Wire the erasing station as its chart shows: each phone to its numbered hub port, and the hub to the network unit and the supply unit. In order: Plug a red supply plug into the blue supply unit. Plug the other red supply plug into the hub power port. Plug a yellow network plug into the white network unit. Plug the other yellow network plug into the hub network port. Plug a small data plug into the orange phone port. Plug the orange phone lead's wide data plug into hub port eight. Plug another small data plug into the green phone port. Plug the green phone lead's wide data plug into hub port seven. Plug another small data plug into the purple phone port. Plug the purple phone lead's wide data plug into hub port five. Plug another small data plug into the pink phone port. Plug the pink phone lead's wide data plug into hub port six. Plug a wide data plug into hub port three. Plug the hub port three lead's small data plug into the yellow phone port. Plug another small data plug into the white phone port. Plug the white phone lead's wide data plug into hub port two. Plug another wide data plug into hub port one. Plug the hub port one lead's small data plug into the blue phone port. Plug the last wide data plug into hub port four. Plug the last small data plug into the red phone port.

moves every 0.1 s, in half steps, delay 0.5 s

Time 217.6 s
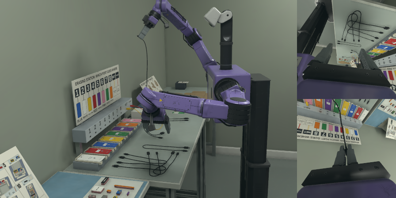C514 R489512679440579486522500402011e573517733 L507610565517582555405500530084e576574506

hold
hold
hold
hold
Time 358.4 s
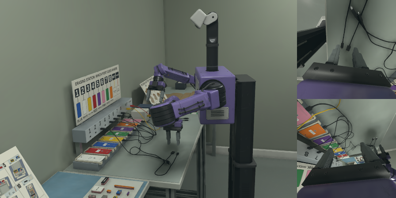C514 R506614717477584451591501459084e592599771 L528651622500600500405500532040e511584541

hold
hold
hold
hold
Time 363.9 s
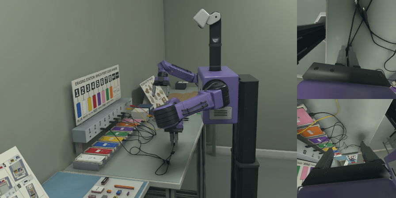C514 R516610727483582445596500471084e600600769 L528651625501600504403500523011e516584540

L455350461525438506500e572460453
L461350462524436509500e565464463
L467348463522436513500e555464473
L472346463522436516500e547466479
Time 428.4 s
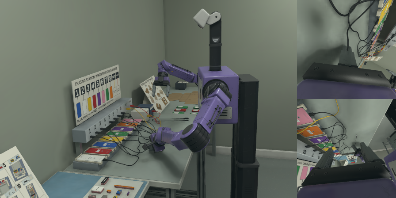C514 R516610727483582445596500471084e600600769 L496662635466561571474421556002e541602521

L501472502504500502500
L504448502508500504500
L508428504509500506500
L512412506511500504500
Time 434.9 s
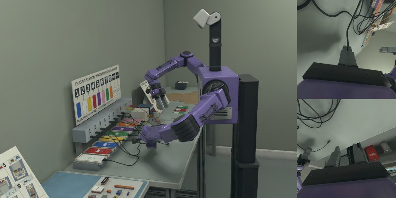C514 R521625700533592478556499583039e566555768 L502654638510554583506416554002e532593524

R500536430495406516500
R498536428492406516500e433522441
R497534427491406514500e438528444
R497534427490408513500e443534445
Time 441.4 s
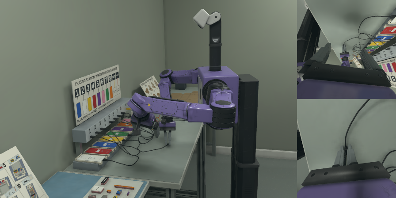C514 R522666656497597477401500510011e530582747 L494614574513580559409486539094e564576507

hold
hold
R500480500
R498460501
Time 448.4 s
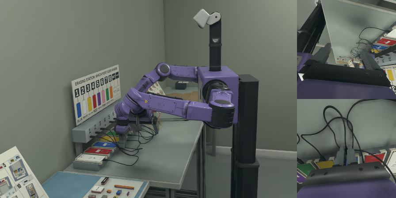C514 R458657636492600503471500404011e518563683 L494610566517582555404500530094e563576507

hold
hold
hold
R482496506498500494500
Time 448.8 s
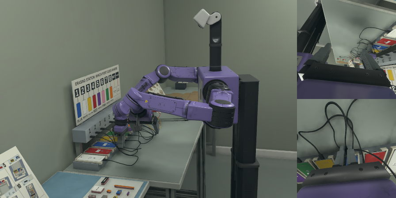C514 R456657636493600502471500404011e518566682 L494610566517582555404500530094e563576508

R485492504495500486500
R484494505495500486500
R482496506
R478498507500500500500
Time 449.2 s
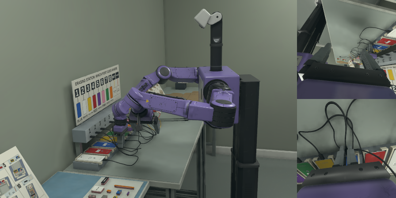C514 R456657636494600502471500404011e518567682 L495610566516582555404499530094e563576507

R476496508
R476498508
hold
hold
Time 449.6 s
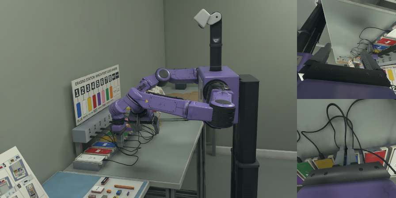C514 R456657636503600499471500404011e517571682 L494610566517582555404500530094e563576507

hold
hold
hold
R490498503
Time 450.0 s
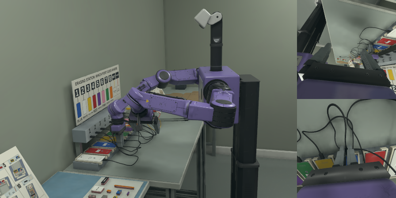C514 R455656636504600499471500404011e517573682 L495610566516582555404499530094e563576507

R497498502501500504510
R498498501501500504506
hold
R502494499
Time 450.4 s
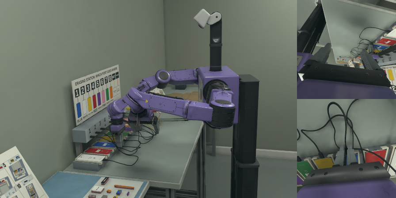C514 R455657637504600499471500404011e517573682 L494610566517582555404500530094e563576508

R503486498500502500523
R510470497500504500500
R522456496500510500500
R554446499500530503500
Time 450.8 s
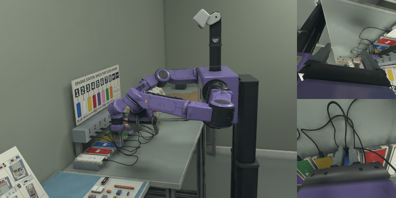C514 R454656637503600499471500404019e517571682 L494610567517582555404500530094e562576508

R588446514501552504500e526368538
R605460553504568505500e537358552
R604478594504574505500
R597494625504576502500
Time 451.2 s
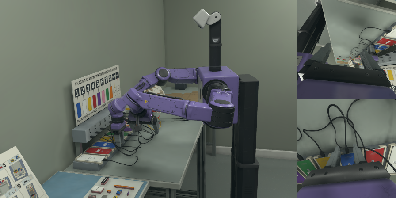C514 R455654636502600499470500405040e517569683 L494610566517582555404500530094e563576508

R591500637504574502500
R589502638503574500500
R589502638504574502500e558424537
R591502637506574501500e557434532
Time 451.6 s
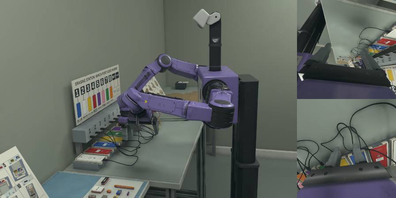C514 R468646640499600500444500417040e521550688 L494610566517582555404500530094e563576508

R591502637506574501500e555442526
R591502637507574500500e554450522
R589502638507574500500e552456519
R591502637506574498500
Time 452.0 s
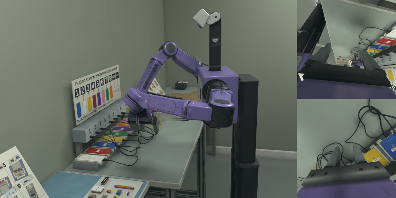C514 R483646662497600503415499447040e529532696 L494610567517582555404500530094e563575507

R591502637506574498500
R593502636506574498500
R591502637508574497500
R593502636508574497500e531484537
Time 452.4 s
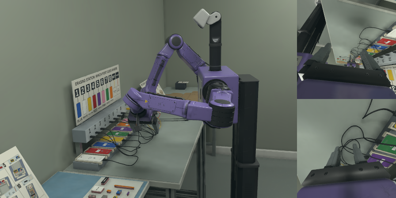C514 R498646684498600506401499486040e539522701 L494610566517582555404500530094e563575507

R593502636506574495500
R593502636506574495500
R593502636506574495500
R591502634506574495500
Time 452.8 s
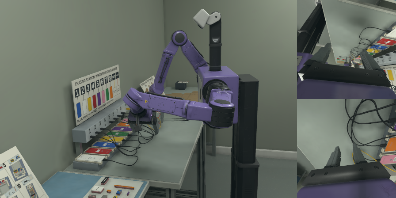C514 R512646706502600509404500528040e547516705 L494610566517582555404500530094e563575507

R593502633506574495500
R593502633505574494500e525508569
R594502634505574494500
R594502634504574492500
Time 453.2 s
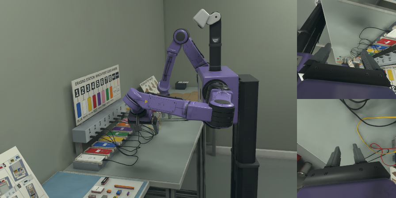C514 R527647728508599509424500565040e552514713 L494610566517582555404500530094e563575507

R593502633502572493500
R588508626502568493500
R580518615502562493500e505538566
R557532582502544493500
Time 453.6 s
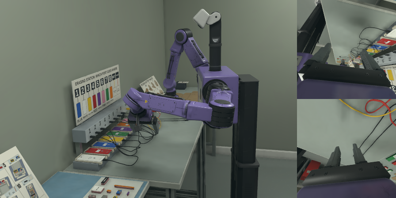C514 R542647750514599506457500590040e556514723 L494610566517582555404500530094e563575508

R532540546
R512532519
hold
hold
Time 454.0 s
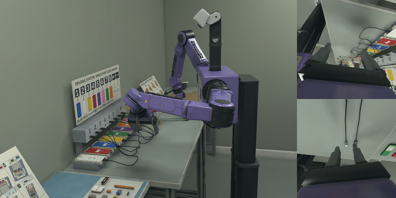C514 R557648771518598500496501600040e561517735 L494610567517582555404500530094e563575508

hold
R501500502
hold
hold
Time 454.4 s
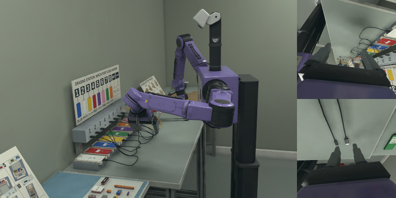C514 R562654778521598497511500599040e560524744 L494610567517582555404500530094e563575508

R501518502500500500492
R501538502
R501554502
R501560502
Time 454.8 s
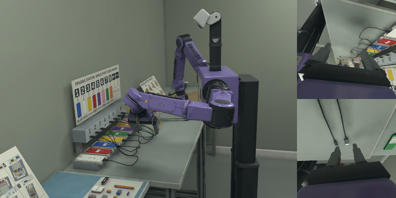C514 R562654779521598498511500599040e559524744 L494610566517582555404500530094e563575507

R501550502
R500534500501498502500
R500522500
R499514498
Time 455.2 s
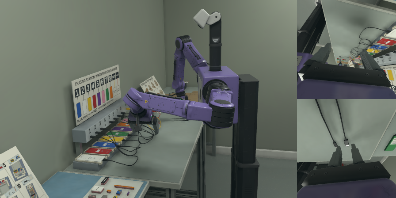C514 R562657779521598498511500599032e558526745 L494610566517582555404500530094e563575507

R500510500
hold
hold
R500500500500500500468
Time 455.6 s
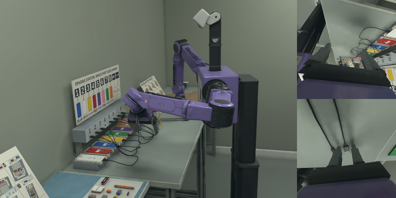C514 R563665779521598498510500599032e555533750 L494610567517582555404500530094e563575507

hold
hold
hold
hold
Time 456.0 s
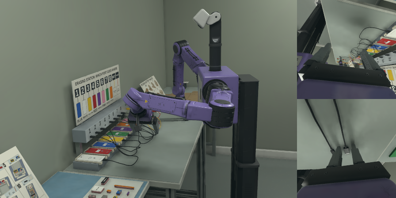C514 R562667779520598498510500599032e555534751 L494610567517582555404500530094e563575507

hold
R504490499
R506478498500498500500
R514460495500486503500
R518446491499468508500
R526434488500446513500e581432474
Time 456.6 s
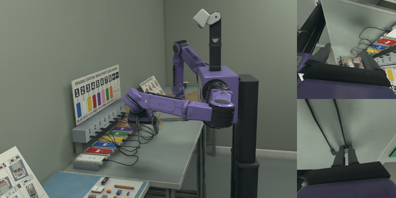C514 R562667779520598498510500599015e555534751 L494610567517582555404500530094e563575507

R529428485498426517500e599428468
R527428482495414516500e600432460
R520432480494408515500e577442449
R507436480493406510500e541452439
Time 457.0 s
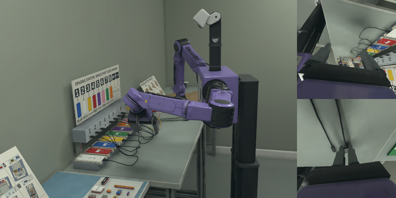C514 R564663779520598499506500600015e556531750 L494610567517582555404500530094e563575507

R497440480495406506500e511460434
R487444480495406504500e494466432
R483446480497404502500e488470431
R482446479496404501500e488474431
